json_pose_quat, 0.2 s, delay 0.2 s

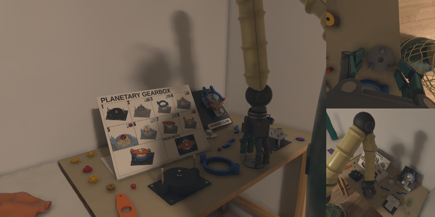R 372 -437 33, 0 0 -100, -72 69 0, 86. Base. Camera 198 386 431, 56 -79 -26, -82 -57 -3
{"arm": {"position": [0.372, -0.437, 0.033], "rotation": [0.001, 0.392, -0.920, 0.002], "gripper": 0.086}, "base": [0.000, 0.000, 0.000]}

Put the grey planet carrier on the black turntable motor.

{"arm": {"position": [0.372, -0.437, 0.015], "rotation": [0.000, 0.393, -0.920, 0.002]}}
